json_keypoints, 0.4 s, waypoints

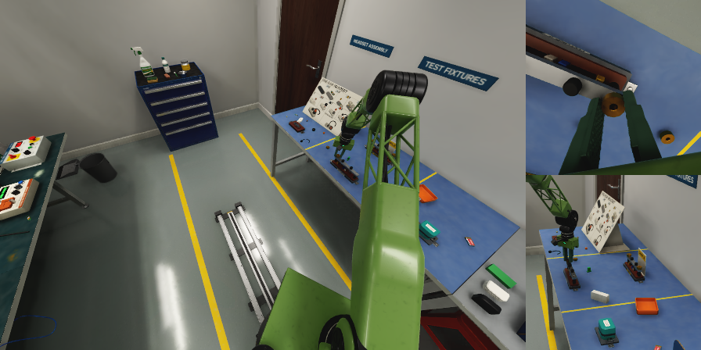R 1006 176 65, -1 0 -100, -6 100 0, 25. Base. Camera 9 229 892, 58 29 -76, 45 -89 0
{"arm": {"points": [1006.4, 176.2, 184.5, 1007.1, 153.7, 64.5, 1004.4, 198.6, 64.5]}, "base": [0.0, 0.0, 0.000]}

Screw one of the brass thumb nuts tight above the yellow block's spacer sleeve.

{"arm": {"points": [1008.2, 176.7, 184.5, 995.5, 160.1, 64.5, 1019.5, 194.1, 64.5]}, "base": [0.0, 0.1, 0.000]}
